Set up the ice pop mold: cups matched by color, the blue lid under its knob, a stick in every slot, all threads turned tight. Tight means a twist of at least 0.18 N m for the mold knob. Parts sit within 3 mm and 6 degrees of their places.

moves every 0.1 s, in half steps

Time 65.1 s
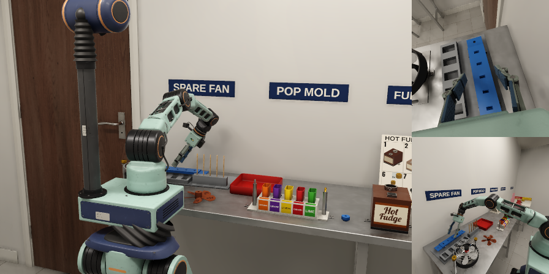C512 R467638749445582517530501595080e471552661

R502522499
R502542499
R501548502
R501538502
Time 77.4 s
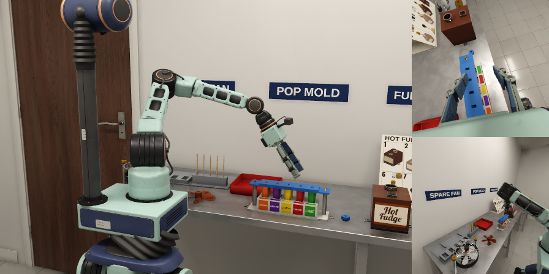C512 R584608612554581479464499407072e460533640

B455468500
B456469500
B460472499
B466477499
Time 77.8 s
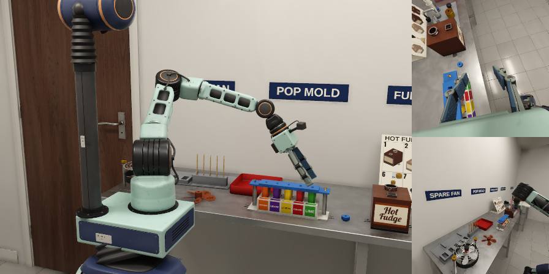C512 R590608589554581479464500407072e466532617

B475483500
B486490500
hold
hold
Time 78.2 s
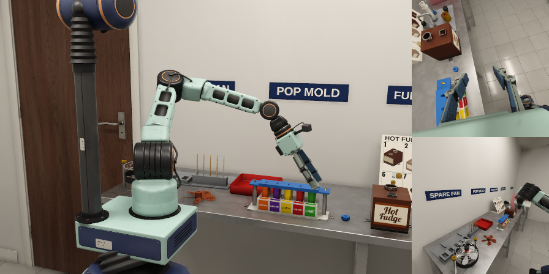C512 R592608583554581479464500407072e469532608

hold
hold
hold
R514498499500492500500
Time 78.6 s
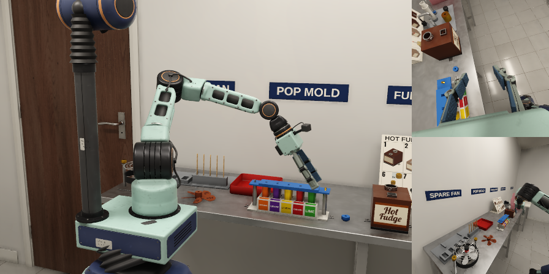C512 R592608583554581479465500406072e469532609

R533496501499482498497
R553496498500474497500
R566500502500466497496
R573504501500462497500
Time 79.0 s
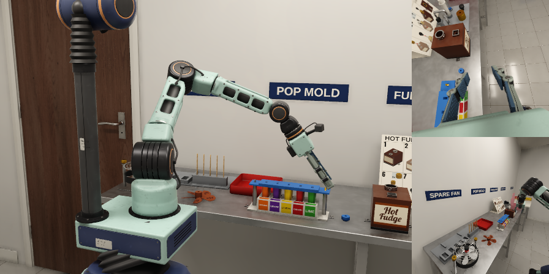C512 R604608584558581491486499401065e479524602

R570508501500462497495
R561512502501462494500
R555516504501462494497
R548522505502462496500
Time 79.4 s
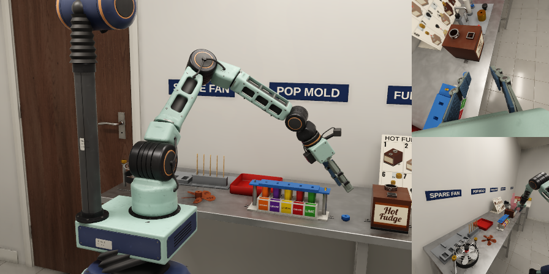C512 R616611584561579506510499401057e496515587

R542528507502462496497
R533534508502460496500
R525538511502460496497
R521540512502460496500
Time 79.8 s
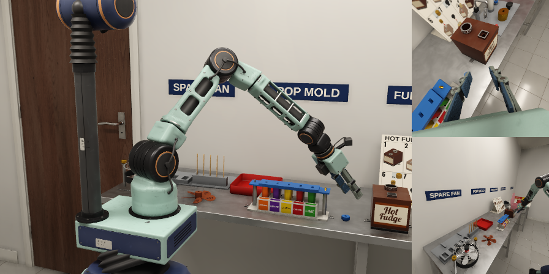C512 R624620586558578526542499409051e511513572

R517544513503462498497
R512548516503462498500
R507550517503462498500
R505552521503462498500
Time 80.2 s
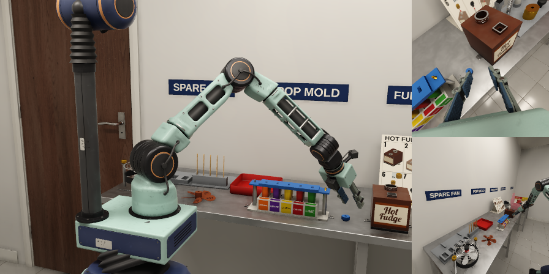C512 R627630589549576543566500425048e523520566

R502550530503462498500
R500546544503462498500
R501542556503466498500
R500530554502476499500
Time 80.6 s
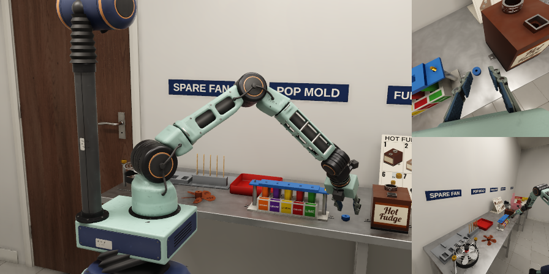C512 R627640600536575556583501445048e533531565

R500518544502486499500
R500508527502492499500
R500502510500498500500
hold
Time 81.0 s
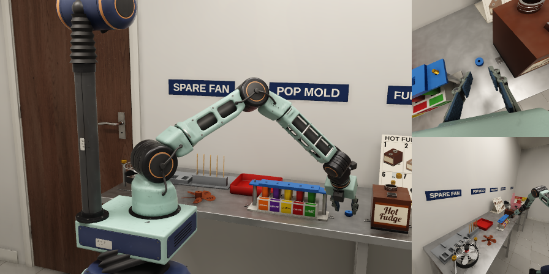C512 R627642604534574558586501449048e534535566

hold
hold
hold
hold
